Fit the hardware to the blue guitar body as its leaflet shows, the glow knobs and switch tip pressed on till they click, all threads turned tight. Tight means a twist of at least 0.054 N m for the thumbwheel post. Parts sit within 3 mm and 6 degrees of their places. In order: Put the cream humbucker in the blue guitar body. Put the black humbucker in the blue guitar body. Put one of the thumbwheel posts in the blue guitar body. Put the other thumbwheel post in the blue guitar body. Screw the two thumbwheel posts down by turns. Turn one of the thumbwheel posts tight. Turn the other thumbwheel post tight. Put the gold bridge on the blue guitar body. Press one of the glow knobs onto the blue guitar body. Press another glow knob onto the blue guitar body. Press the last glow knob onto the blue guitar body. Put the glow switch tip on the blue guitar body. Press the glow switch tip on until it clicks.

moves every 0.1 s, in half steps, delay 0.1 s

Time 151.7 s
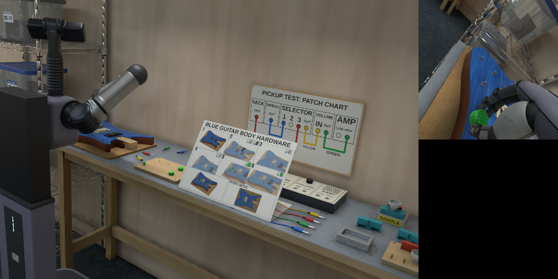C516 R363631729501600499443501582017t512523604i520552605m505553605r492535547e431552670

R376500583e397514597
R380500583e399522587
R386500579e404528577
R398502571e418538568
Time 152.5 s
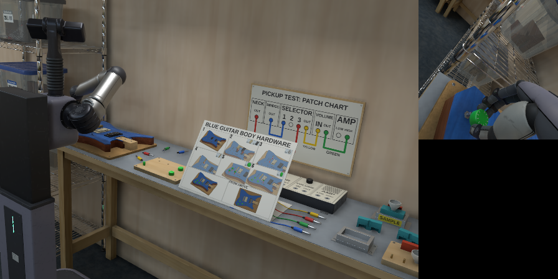C516 R330633751500600499442501582017t512523604i520552605m505553605r492535547e404559695

R488514508e486510510
Re496504504
hold
hold
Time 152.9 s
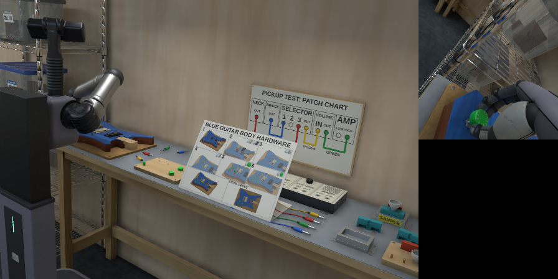C516 R328636752500600500443500582017t512523604i520552605m505553605r492535547e400562698

hold
hold
hold
R500500498
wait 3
R500500498502500500500
R502504498504500500500
R502506498
R502506498504500500500
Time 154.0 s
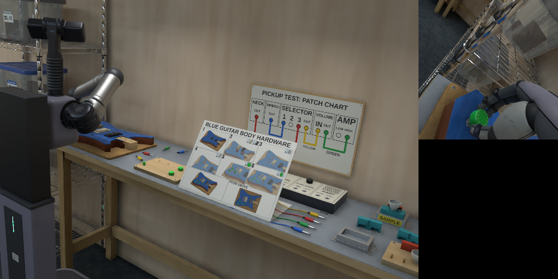C516 R328636752500600500443500582017t512523604i520552605m505553605r492535547e400561698

R500506498
R500508498
R500512500
R500512500
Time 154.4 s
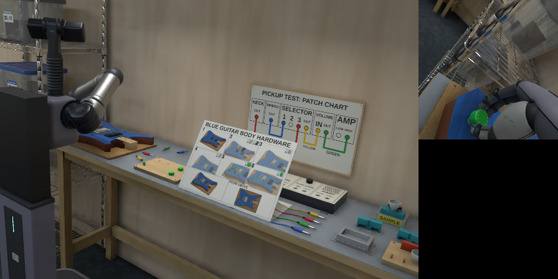C516 R328637752500600502443498582017t512523604i520552605m505553605r492535547e400561698

R500514500
R500514498
R500512498m500492497r500501500
hold
